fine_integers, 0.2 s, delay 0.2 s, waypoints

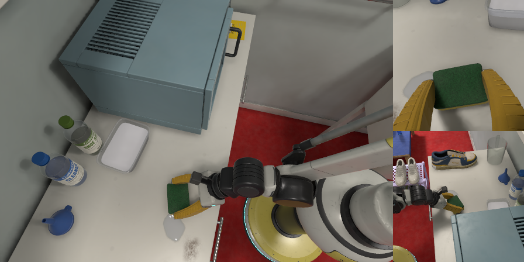R 119 -573 22, 24 -66 -72, -94 -34 0, 80. Camera 203 -497 703, -42 -9 -90, -24 97 1
11941,-57316,2205,21027,-14733,8546,8042

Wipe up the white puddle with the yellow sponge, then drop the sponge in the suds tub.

18175,-56688,2105,21051,-14793,8569,7887
